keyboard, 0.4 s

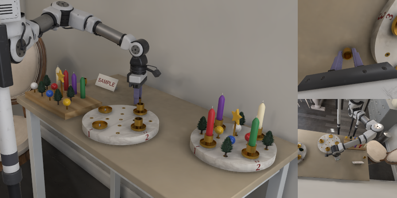R -21 547 1362, 1 100 0, -25 0 -97, 29. Base. Camera 575, 2 37 93, 100 -5 0

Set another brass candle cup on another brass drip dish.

> a1 r11 s1 q3 x29
